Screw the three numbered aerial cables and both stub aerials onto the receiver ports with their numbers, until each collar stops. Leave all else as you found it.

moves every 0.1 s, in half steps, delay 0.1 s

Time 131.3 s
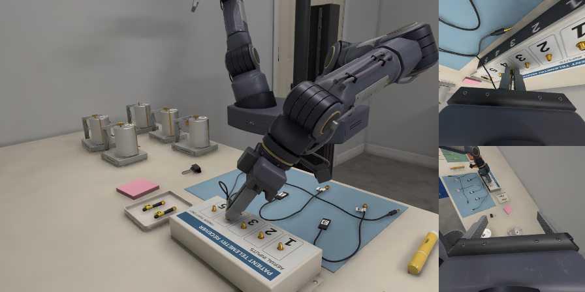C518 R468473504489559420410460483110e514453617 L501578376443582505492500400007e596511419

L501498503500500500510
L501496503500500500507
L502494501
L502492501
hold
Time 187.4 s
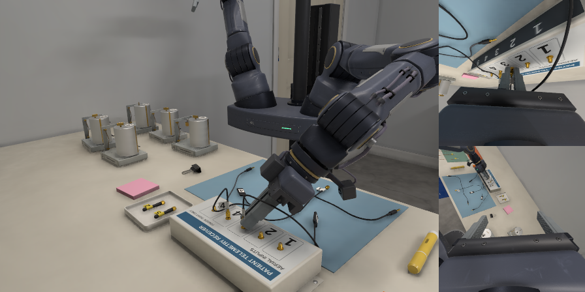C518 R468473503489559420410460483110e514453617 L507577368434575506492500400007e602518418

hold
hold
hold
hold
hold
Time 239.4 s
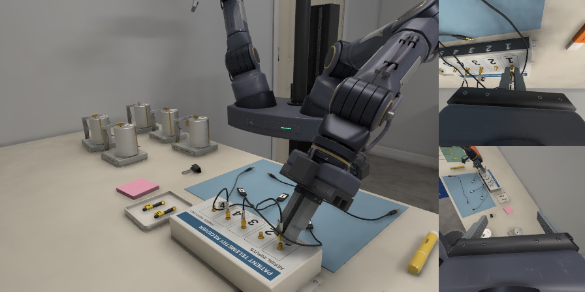C518 R468473504489559420410460483110e514453617 L521575353448582475543500410008e603501421

hold
hold
hold
hold
hold
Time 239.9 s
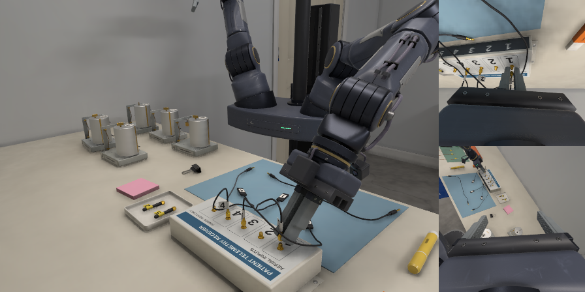C518 R468473504489559420410460483110e514453617 L521575353448582475543500410008e603501421

hold
L501502503
L499506502
L499508502
L500506500
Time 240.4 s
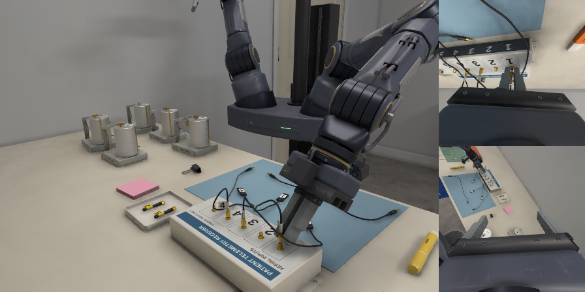C518 R468473504489559420410460483110e514453617 L521576353448582475543500410008e603502421

L502504501
L501502503
hold
hold
hold
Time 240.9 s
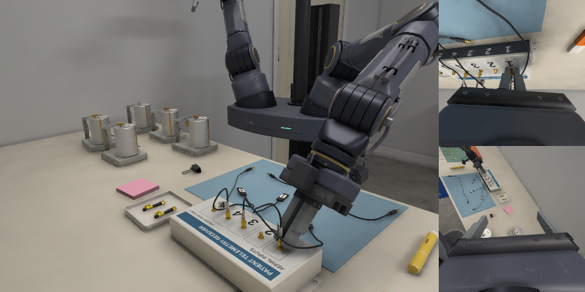C518 R468473504489559420410460483110e514453617 L521577353448582475543500410008e603502420

hold
hold
L502500501500504500500
L502502501500510500500
L502502501500524500500
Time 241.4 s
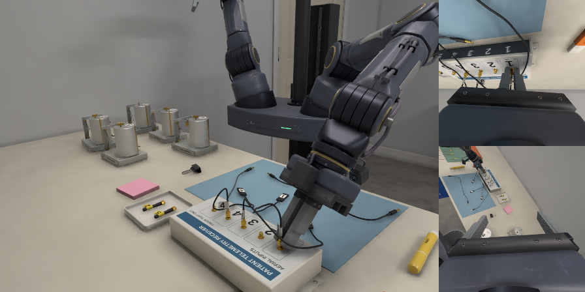C518 R468473504489559420410460483110e514453617 L521577353447582476542500409008e603503420

L502502501501536498500
L502500501501546498500
L501500498498548499500
L500500500498546499500
L500500500498538499500
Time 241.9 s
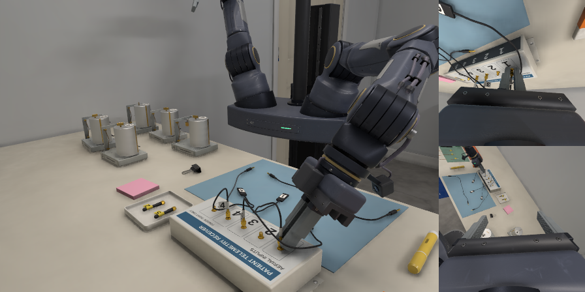C518 R468473504489559420410460483110e514453617 L521577353443582495509501400007e599514418

L500496500500522500500
L499494502
L499492502
hold
L501492503
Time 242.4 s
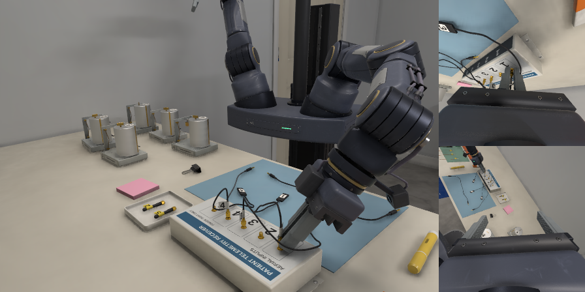C518 R468473503489559420410460483110e514453617 L521577353443582506491501400007e591519418

hold
hold
hold
L501498503500500500500
hold
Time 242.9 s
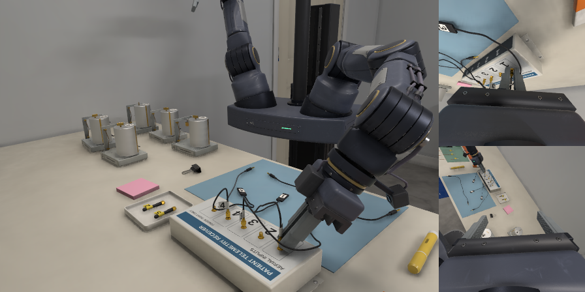C518 R468473503489559420410460483110e514453617 L521577353443582505491501400007e591519418

hold
hold
hold
hold
hold
hold
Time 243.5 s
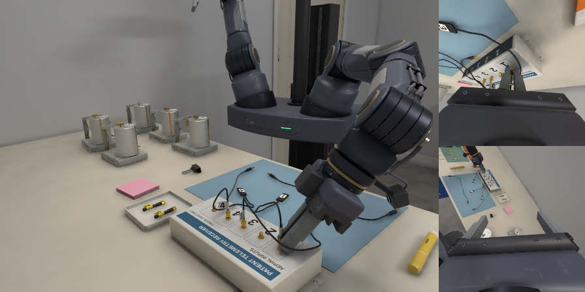C518 R468473504489559420410460483110e514453617 L521577353443582506491501400007e590519418

L501498503500500500510
L501496503500500500507
L501494503499500502500
L501492503
hold
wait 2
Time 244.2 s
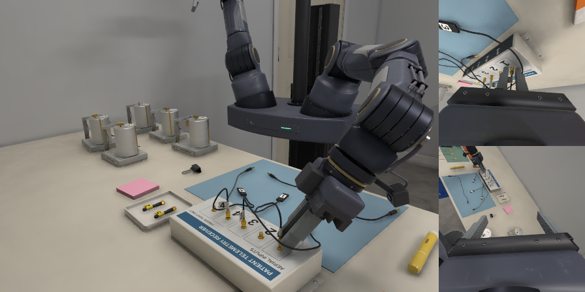C518 R468473504489559420410460483110e514453617 L521577353443582505491500400014e591518418

hold
hold
L500498500499484497500
L496498500500460496500
L496498503501444494500
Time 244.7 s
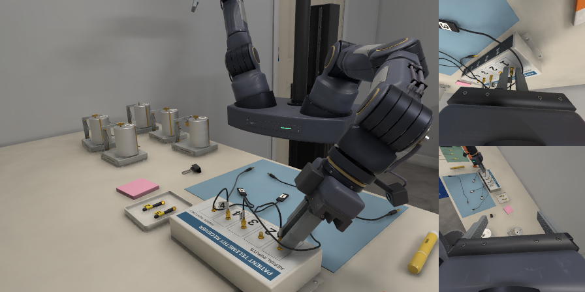C518 R468473503489559420410460483110e514453617 L520577353443582503496500400014e593517418

L496500503501434494500
L497500501502422492500
L496498503504416493500
L499498502505414494500
L502498501507412495500
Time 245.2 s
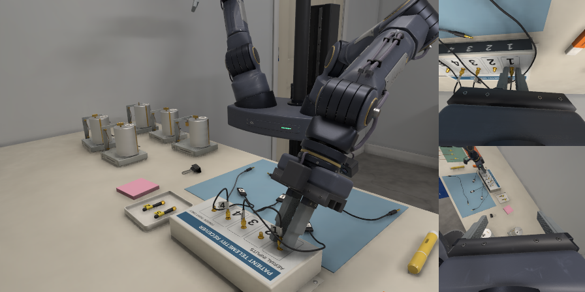C518 R468473504489559420410460483110e514453617 L519577353458586471557500418014e595497422

L503496499507408495500e401460534
L503496499508406497500
L504498500508406497500
L504498502510406498500
L501498503509406500500
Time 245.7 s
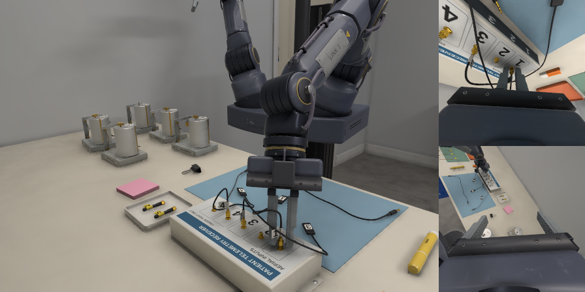C518 R468473504489559420410460483110e514453617 L520577352493590457599501486014e571489430

L501498503506420501493
L503500504504450500500
L504500502
L504500502500500500500
L503500499500524500500
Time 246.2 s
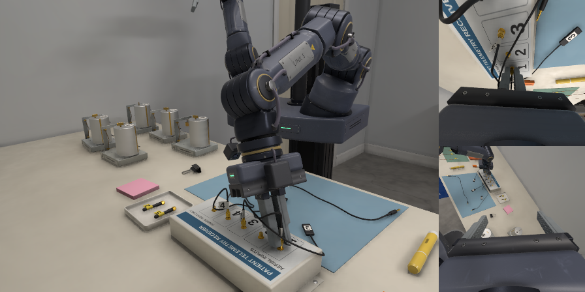C518 R468473504489559420410460483110e514453617 L520577353516592465591500542008e558500432

L503500499500568500500
L502500501500602500497
L500500500500614500506e596470473
L499500502501612498500
L499500502500608500500
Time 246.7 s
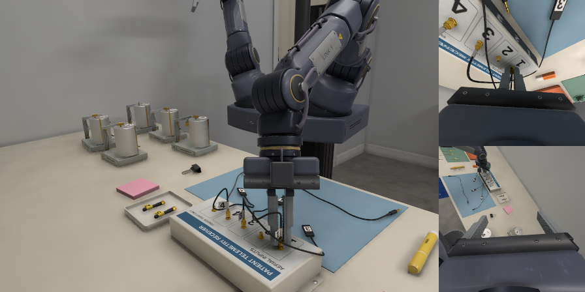C518 R468473504489559420410460483110e514453617 L520577353491592462598500479007e572491429

L499500502500604500500
L499500502498600499500
L499498502498602499500
L499500502499584502500e501574485
L501500503499548502500
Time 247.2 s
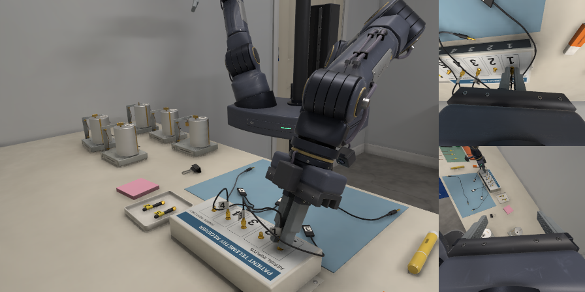C518 R468473503489559420410460483110e514453617 L520577353465592485540500408008e588502421

hold
hold
hold
hold
hold
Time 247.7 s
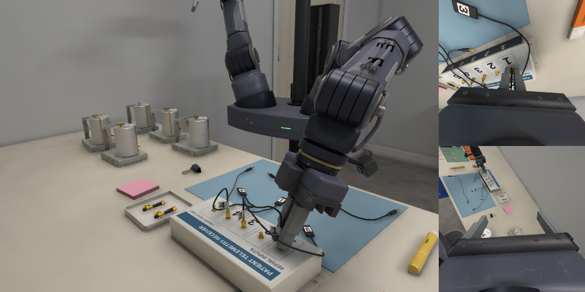C518 R468473504489559420410460483110e514453617 L520577353461592492520500402008e587508420

L501500503500504500510
L501500503500508500507
L501500503500502500500
L501500503500488500500
L500498500500454500500
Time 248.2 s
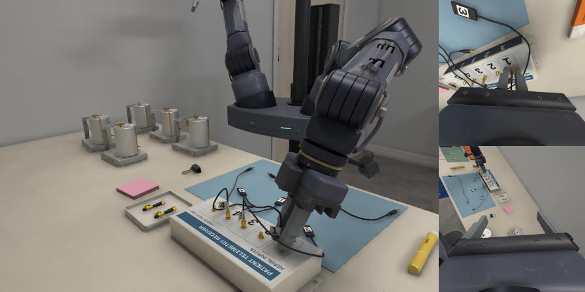C518 R468473504489559420410460483110e514453617 L519578353461592492521500402015e587508420

L501496498500420500500e497432514
L502496501500404500500
L501496503500400500500
L502498501500400500500
L502498501500396500500
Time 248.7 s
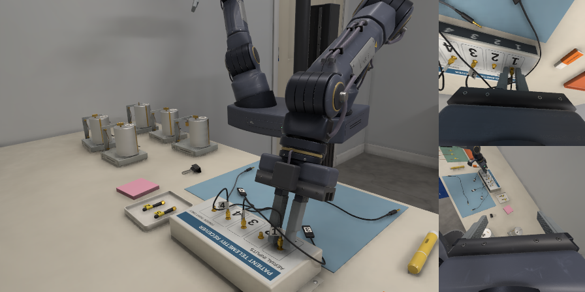C518 R468473504489559420410460483110e514453617 L520577353477592469581500442015e583493424

L502498501498390499500
L502496501498386499500
L502496501500390500492
L501498503500424500500
L503500504500466500500
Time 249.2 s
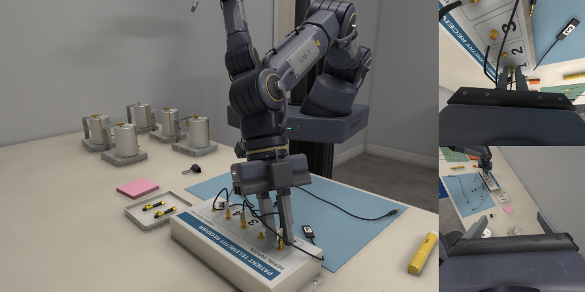C518 R468473504489559420410460483110e514453617 L520577352514592464594500535015e559496432

L504498502500494500500
L502498501500512500500
L502498501500554500500e543460490
L502500501500596500500
L502500501500614500500
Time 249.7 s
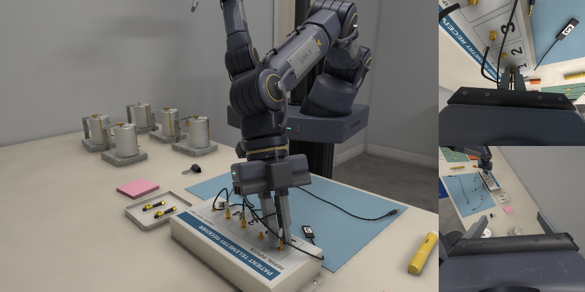C518 R468473504489559420410460483110e514453617 L520577353507592462599500517008e560496432

L501500503500614500500
L501500503500606500500
L499500502500604500500
L501500503501602498500
L499498502500602500500
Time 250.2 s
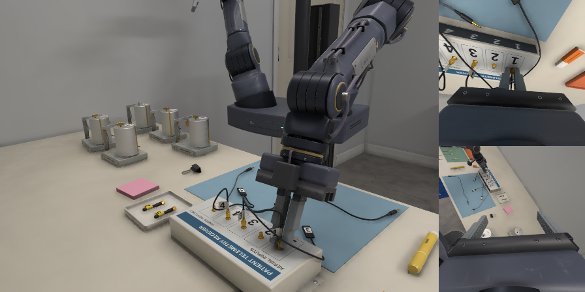C518 R468473504489559420410460483110e514453617 L519577353471592474568501426008e583493424

L500498504500596500506e508582479
L501498503497564501500
L501500503497526501500
L501498503500504500500
L499498502500488500500
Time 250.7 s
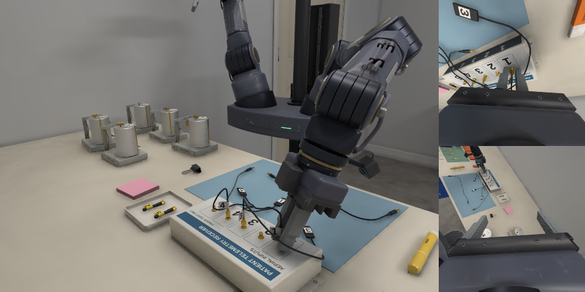C518 R468473504489559420410460483110e514453617 L520577353461592494517500401014e587508420

L498498499500452500500e505456509
L500498500500416500500
L504498502498398499500
L504498502500400500500
L503498499500398500500
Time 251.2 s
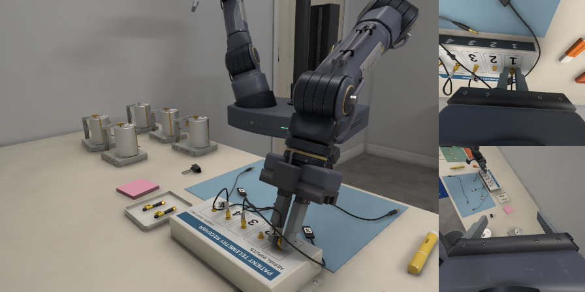C518 R468473504489559420410460483110e514453617 L520578353472592472570500429014e585496423

L503498499500394500500
L502496501500390500500
L504496502500386500500
L501498503498390499493
L501498503498428499500
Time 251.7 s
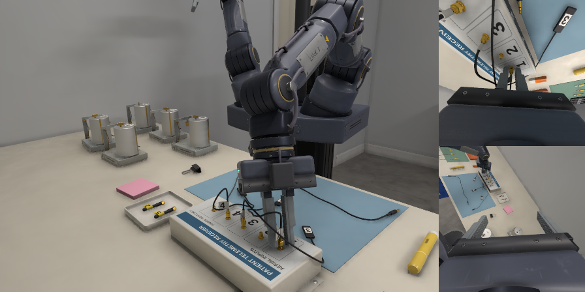C518 R468473504489559420410460483110e514453617 L520577352508592462598500521014e563493432

L501498503500470500500
L504498502500496500500
L504500502500518500500
L502502501500560500500
L502502501502598501500e576446482
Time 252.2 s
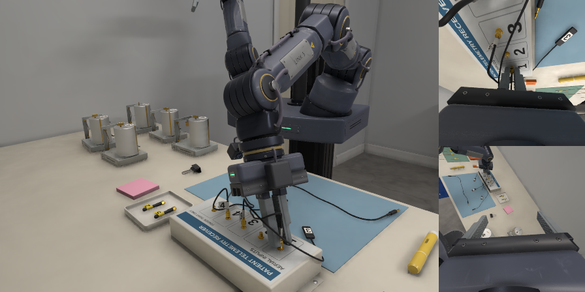C518 R468473504489559420410460483110e514453617 L520577353513592463595500532008e557498433

L501502503502612501497
L501502503500612500500
L501502503501608498500
L501502503501602498500
L500502504501600498500
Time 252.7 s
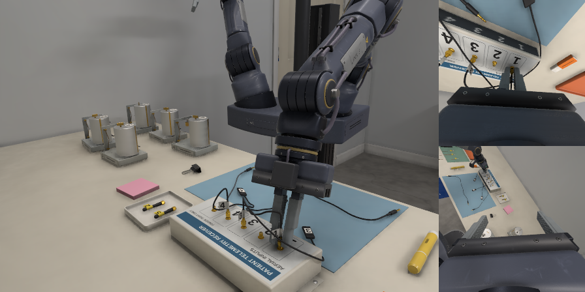C518 R468473504489559420410460483110e514453616 L519577353475592469579500438008e579491426

L500502504500604500500
L500500504500592500506e508580479
L501502503500554500500
hold
hold
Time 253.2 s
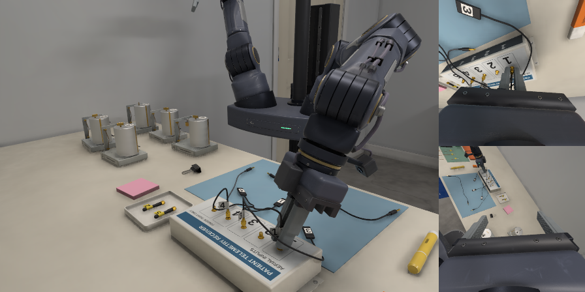C518 R468473504489559420410460483110e514453617 L519577353461592493519501402008e586507420

hold
L502498501
hold
hold
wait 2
L499496502
